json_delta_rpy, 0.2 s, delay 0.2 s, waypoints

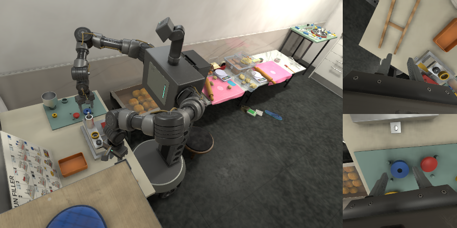R 476 -283 50, 0 0 -100, 98 18 0, 65. L 487 253 202, 0 0 -100, 43 -90 0, 41. Base. Camera 684 779 1118, -48 -52 -71, -83 53 17

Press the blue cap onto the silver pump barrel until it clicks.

{"right": {"position": {"x": -0.5, "y": -0.4, "z": -23.9}, "rotation": {"roll": -0.2, "pitch": -0.2, "yaw": -0.2}}, "left": {"position": {"x": 0.0, "y": 0.3, "z": 0.1}, "rotation": {"roll": 0.1, "pitch": 0.2, "yaw": 0.1}}, "base": {"forward": 0.2, "left": 0.0, "turn_left": 0.0}}
